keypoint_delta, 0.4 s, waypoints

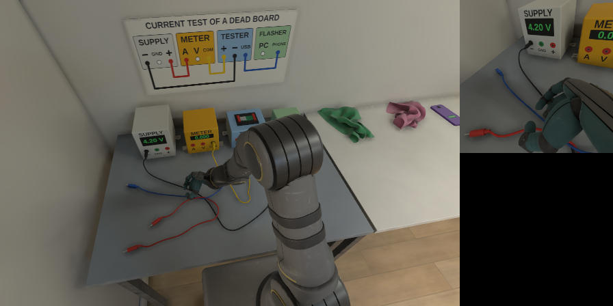R -145 635 378, -63 65 -43, -33 27 90, 12, tips 14 22 90, 14 57 91, 6 36 62. Base. Camera 700, 0 75 66, 100 0 0

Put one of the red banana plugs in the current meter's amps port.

R411539452531507479503490475t500500500i500500500m500500500 B500500500
